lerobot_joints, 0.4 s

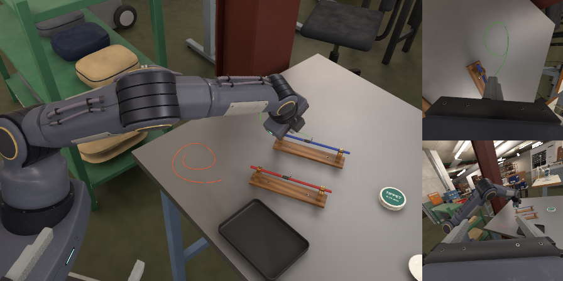R joints -8 10 -16 111 66 86 70, 378 -71 1158, -3 100 -9, 98 1 -20, 110. L joints -14 63 -73 73 31 37 108, 586 521 890, 21 51 -84, 47 70 54, 0. Torso joints 475. Camera 582 -256 1595, -19 68 -71, 96 27 0
{"right_j1.pos": -8.3, "right_j2.pos": 9.8, "right_j3.pos": -16.0, "right_j4.pos": 111.1, "right_j5.pos": 66.2, "right_j6.pos": 86.1, "right_j7.pos": 70.0, "right_grip.pos": 100, "left_j1.pos": -13.9, "left_j2.pos": 62.9, "left_j3.pos": -73.4, "left_j4.pos": 73.0, "left_j5.pos": 30.5, "left_j6.pos": 37.0, "left_j7.pos": 107.9, "left_grip.pos": 0, "t1.pos": 475.3}

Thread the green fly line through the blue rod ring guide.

{"right_j1.pos": -8.3, "right_j2.pos": 9.8, "right_j3.pos": -16.0, "right_j4.pos": 111.1, "right_j5.pos": 66.2, "right_j6.pos": 86.1, "right_j7.pos": 70.0, "right_grip.pos": 100, "left_j1.pos": -13.7, "left_j2.pos": 63.9, "left_j3.pos": -73.6, "left_j4.pos": 70.9, "left_j5.pos": 30.5, "left_j6.pos": 38.4, "left_j7.pos": 109.2, "left_grip.pos": 0, "t1.pos": 475.3}
